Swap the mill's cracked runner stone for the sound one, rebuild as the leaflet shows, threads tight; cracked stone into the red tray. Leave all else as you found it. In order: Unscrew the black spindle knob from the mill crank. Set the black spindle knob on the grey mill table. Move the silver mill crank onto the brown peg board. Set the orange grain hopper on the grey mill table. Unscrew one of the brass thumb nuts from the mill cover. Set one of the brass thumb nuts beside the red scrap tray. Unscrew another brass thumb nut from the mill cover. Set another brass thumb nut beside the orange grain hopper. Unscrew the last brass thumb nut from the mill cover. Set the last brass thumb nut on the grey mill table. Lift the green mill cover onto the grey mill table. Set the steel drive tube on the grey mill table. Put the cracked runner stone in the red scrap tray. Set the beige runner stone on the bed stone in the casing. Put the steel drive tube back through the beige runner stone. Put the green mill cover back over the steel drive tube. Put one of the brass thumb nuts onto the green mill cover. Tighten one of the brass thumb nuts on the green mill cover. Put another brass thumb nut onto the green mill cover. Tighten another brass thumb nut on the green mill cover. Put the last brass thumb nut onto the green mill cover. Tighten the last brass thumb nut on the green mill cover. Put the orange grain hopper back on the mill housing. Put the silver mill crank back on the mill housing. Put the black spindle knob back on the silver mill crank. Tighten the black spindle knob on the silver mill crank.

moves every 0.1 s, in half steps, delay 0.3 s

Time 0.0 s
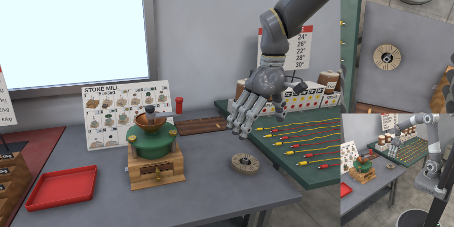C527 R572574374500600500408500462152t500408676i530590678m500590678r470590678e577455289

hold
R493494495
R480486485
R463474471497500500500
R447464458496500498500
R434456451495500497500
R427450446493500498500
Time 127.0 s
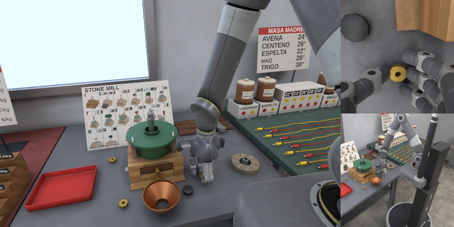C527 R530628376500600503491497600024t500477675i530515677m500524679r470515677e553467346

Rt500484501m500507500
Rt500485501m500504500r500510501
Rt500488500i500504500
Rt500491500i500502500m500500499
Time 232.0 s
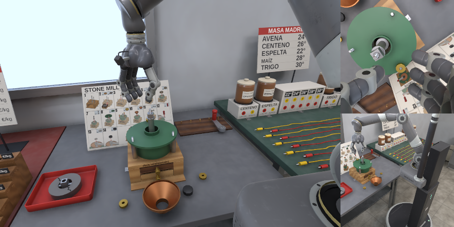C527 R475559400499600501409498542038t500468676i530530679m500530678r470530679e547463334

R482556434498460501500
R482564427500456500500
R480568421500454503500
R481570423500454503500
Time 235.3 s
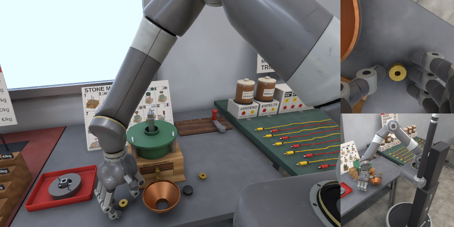C527 R462628350498600499420497440030t500472676i530525679m500525678r470525679e523481341

hold
Rm500496500
Rt500503499i500499500m500496499
Rr500499500
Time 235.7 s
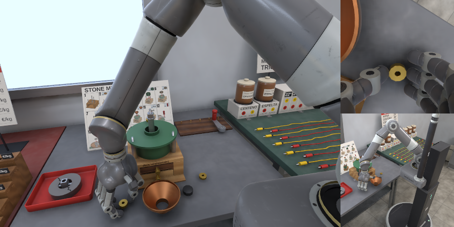C527 R462628350497600498420497440026t500475675i530522677m500525678r470522678e523481342

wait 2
R501484502
R501464504
R502438512498506501500m500496499
R505418522498510501500
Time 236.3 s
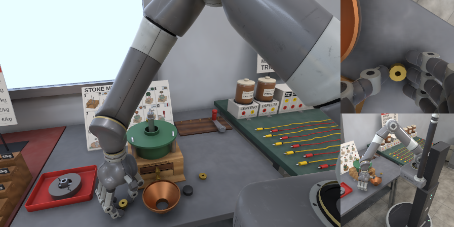C527 R462628349497600498420497440026t500476675i530521677m500524678r470521678e524480341

R508406532500514500500
R509404536499516498500
R509404539499518498500
R508406545500520500500
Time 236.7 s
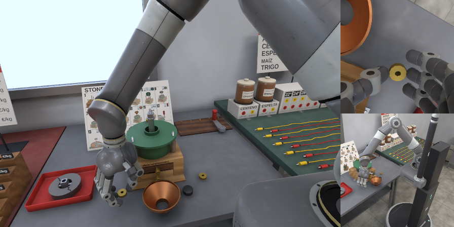C527 R462616352496600498418496443026t500476675i530521677m500524678r470521678e530474340

R510418544500520500500
R509432542499518498500
R507450541499518498500
R507464543500520500500
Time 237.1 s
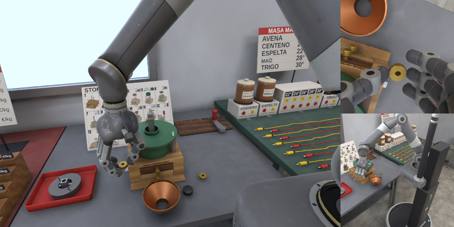C527 R464592362496600499410496457026t500476675i530521677m500524678r470521678e543464334

R510470546500520500500
R511474548498522501500
R509484549498522501500
R511498545500520500500
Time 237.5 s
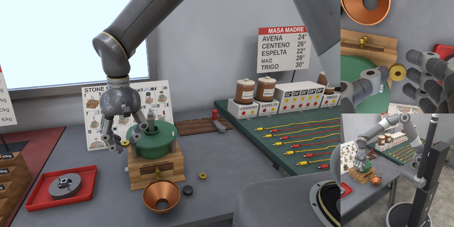C527 R466582371496600499405496470026t500476675i530521677m500524678r470521678e545463334

R507514531502514499500
R502522519500508500500
R502516509501504502500
R503504503
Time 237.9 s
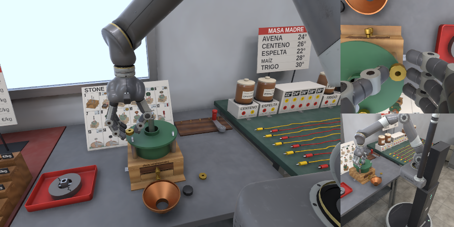C527 R468580381495600499401495486026t500476675i530521677m500524678r470521678e545464336

hold
hold
R498502501
R500506500
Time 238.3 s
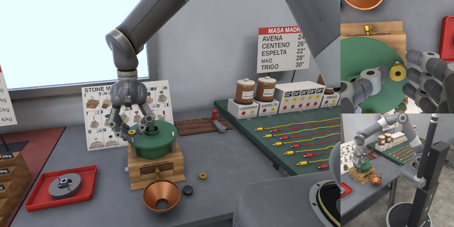C527 R468582383495600500401495489026t500476675i530521677m500524678r470521678e545465337

R500512500
R500516500
R500518500
R500516500500508500500
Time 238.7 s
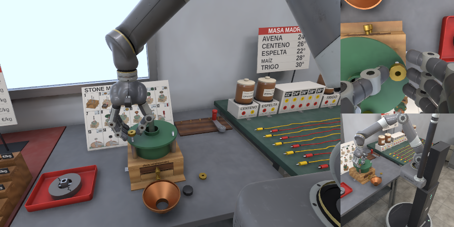C527 R468583383495600500401495488026t500476675i530521677m500524678r470521678e545466338

R502510499500542500500
R502502499501578502500
R500500497501596502500m500496499
R500500497500598500500m500496499
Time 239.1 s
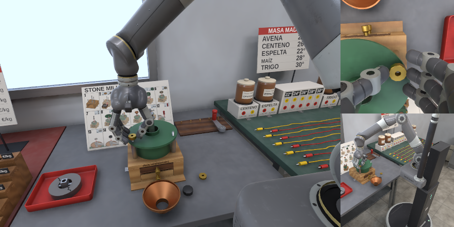C527 R468587383495600500400495495025t500476675i530521677m500524678r470521678e543466338

R500500500500598500500t500502500
R500500500500598500500
R499498498500598500500
R499500498500600500500i500499500m500496499
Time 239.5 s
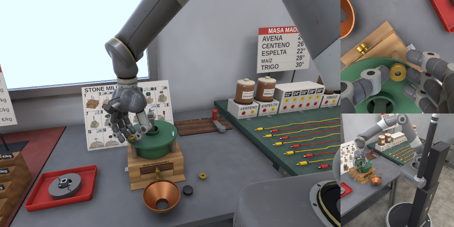C527 R468587383496600504422494562024t500476675i530521677m500523678r470521678e539465332

R499500498500586500500t500503499r500499500
R500500500500546500500
hold
hold
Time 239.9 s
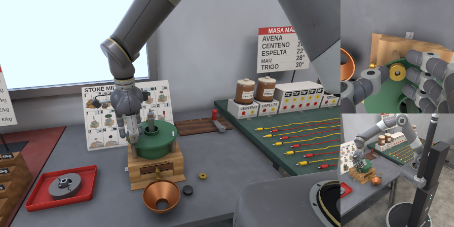C527 R468587383499600505485495599024t500476675i530521677m500523678r470521678e534465328

R500500500500500500500
Rt500501500m500498500
Rt500499500i500501500m500501500r500501500
Rt500498500i500502500m500502500r500502500
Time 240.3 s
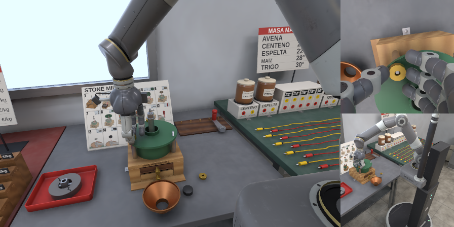C527 R468587383500600505497495600025t500476675i530520677m500524678r470520677e534465327

Rt500496500i500504500m500503500r500504500
Rt500496500i500505500m500504500r500505500
Rt500492500i500509500m500507500r500510500
Ri500508501m500506500
Ri500507501r500507501
Rt500497500
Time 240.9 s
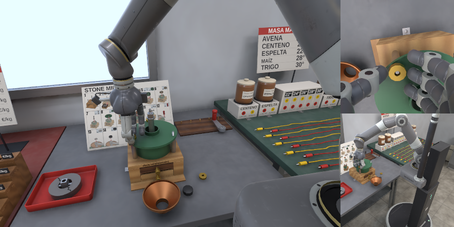C527 R468587383500600505497495600034t500471675i530526677m500528678r470525678e534465327

R500500500500498500500
R498500504497468500500r500501500
R495502507494432499500
R491502515493414498500
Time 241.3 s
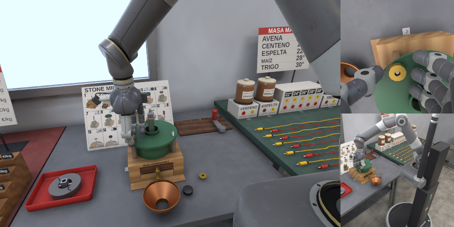C527 R468587383500600505497495600043t500466676i530532678m500532678r470532678e534465327

R484502521493412498500
R476500512496440498500
R470500501500476500500
R467500501
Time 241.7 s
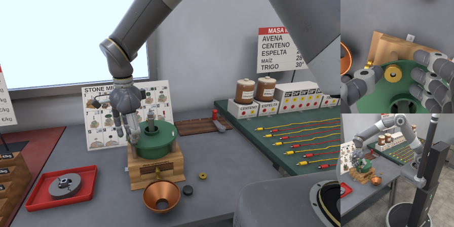C527 R466587385500600500442500581045t500464676i530532678m500532678r470532678e535468335

R466502509t500508499
R471500518t500509499
R475500526t500510499
R475500536t500510499
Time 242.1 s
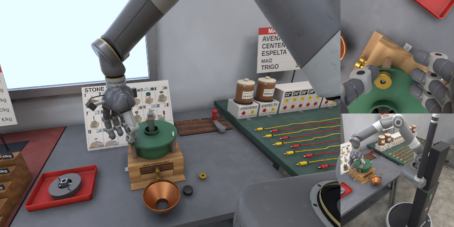C527 R459587385500600500433501574050t500459676i530532678m500532678r470532678e531472337

R474500544
R503500552t500501500
R544500554t500497500
R563498523t500496500
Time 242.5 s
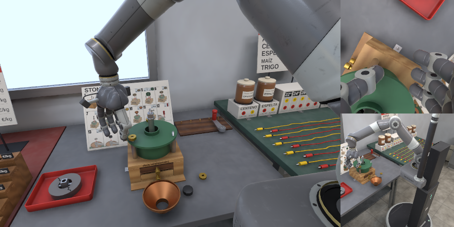C527 R453587392500600500433500575040t500469676i530532678m500532678r470532678e527477341

R556498480
R535500461
R519500466
R509500470
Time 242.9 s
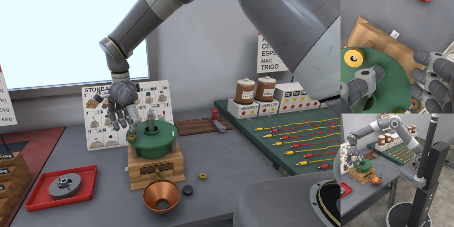C527 R464588397500600500433500575043t500466676i530532678m500532678r470533678e533474341

R502500467t500497501
R491500466t500496501
R479500465
R469500471
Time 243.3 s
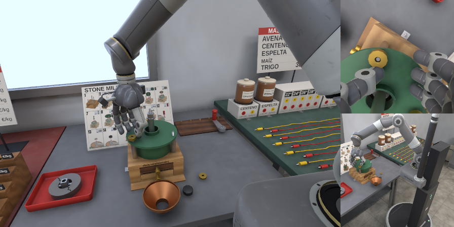C527 R468587391500600501433499574042t500467675i530532678m500532678r470533678e536470338

R464500481
R463498496t500505499
R468500511t500507499
R471500518t500508499
